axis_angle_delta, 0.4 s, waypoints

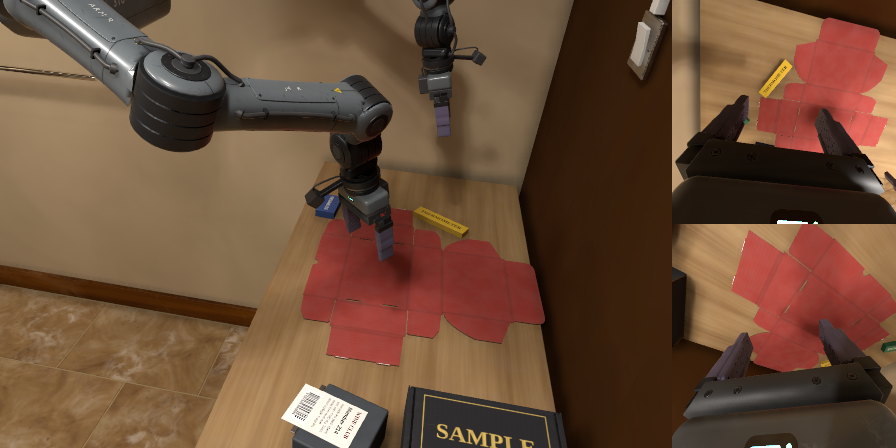R 548 -123 211, 17 12 -98, -68 73 -2, 94. L 665 247 302, 25 1 -97, 2 -100 0, 94. Base. Camera 614 -931 797, -13 81 -57, 98 19 4

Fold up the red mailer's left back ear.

right position: 6.6 4.9 4.6; rotation: -0.04 -0.37 0.93 27.4
left position: 0.0 0.0 0.0
base: 0.0 0.0 0.0
